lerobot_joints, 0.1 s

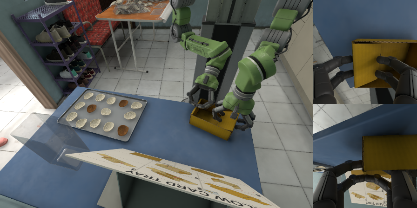R joints -41 -27 17 111 113 89 124, 438 -100 51, 71 -22 -66, 31 95 1, 2, tips 18 -9 129, 18 9 130, -18 5 129, -18 -6 129. L joints -23 -3 44 65 130 135 -136, 479 31 45, 0 -1 -100, -31 -95 1, 47, tips 19 31 130, 18 -32 131, -18 -32 131, -18 31 131. Torso joints 711. Base. Camera 901 -126 555, -65 -21 -73, -26 96 -5
{"right_j1.pos": -40.7, "right_j2.pos": -27.1, "right_j3.pos": 17.1, "right_j4.pos": 110.8, "right_j5.pos": 112.7, "right_j6.pos": 89.0, "right_j7.pos": 124.1, "right_grip.pos": 1, "right_thumb_x.pos": 18.5, "right_thumb_y.pos": -8.8, "right_thumb_z.pos": 128.7, "right_index_x.pos": 18.4, "right_index_y.pos": 8.9, "right_index_z.pos": 129.7, "right_middle_x.pos": -18.4, "right_middle_y.pos": 5.0, "right_middle_z.pos": 129.0, "right_ring_x.pos": -18.4, "right_ring_y.pos": -5.5, "right_ring_z.pos": 129.3, "left_j1.pos": -22.5, "left_j2.pos": -3.0, "left_j3.pos": 44.0, "left_j4.pos": 65.1, "left_j5.pos": 130.3, "left_j6.pos": 134.6, "left_j7.pos": -135.8, "left_grip.pos": 38, "left_thumb_x.pos": 18.7, "left_thumb_y.pos": 31.5, "left_thumb_z.pos": 130.5, "left_index_x.pos": 18.4, "left_index_y.pos": -31.8, "left_index_z.pos": 130.5, "left_middle_x.pos": -18.4, "left_middle_y.pos": -31.6, "left_middle_z.pos": 130.6, "left_ring_x.pos": -18.4, "left_ring_y.pos": 31.4, "left_ring_z.pos": 130.8, "t1.pos": 711.4, "forward.pos": 0.0, "left.pos": 0.0, "turn_left.pos": 0.0}

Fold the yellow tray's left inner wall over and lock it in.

{"right_j1.pos": -40.6, "right_j2.pos": -27.0, "right_j3.pos": 16.4, "right_j4.pos": 110.0, "right_j5.pos": 112.8, "right_j6.pos": 88.2, "right_j7.pos": 125.1, "right_grip.pos": 0, "right_thumb_x.pos": 18.5, "right_thumb_y.pos": -1.6, "right_thumb_z.pos": 125.0, "right_index_x.pos": 18.4, "right_index_y.pos": -4.3, "right_index_z.pos": 122.0, "right_middle_x.pos": -18.4, "right_middle_y.pos": -6.9, "right_middle_z.pos": 122.1, "right_ring_x.pos": -18.4, "right_ring_y.pos": 6.5, "right_ring_z.pos": 121.7, "left_j1.pos": -22.5, "left_j2.pos": -2.7, "left_j3.pos": 43.3, "left_j4.pos": 65.0, "left_j5.pos": 130.9, "left_j6.pos": 133.7, "left_j7.pos": -135.2, "left_grip.pos": 32, "left_thumb_x.pos": 18.7, "left_thumb_y.pos": 27.5, "left_thumb_z.pos": 130.5, "left_index_x.pos": 18.4, "left_index_y.pos": -26.8, "left_index_z.pos": 130.5, "left_middle_x.pos": -18.4, "left_middle_y.pos": -26.6, "left_middle_z.pos": 130.6, "left_ring_x.pos": -18.4, "left_ring_y.pos": 26.4, "left_ring_z.pos": 130.8, "t1.pos": 710.8, "forward.pos": 0.0, "left.pos": 0.0, "turn_left.pos": 0.0}
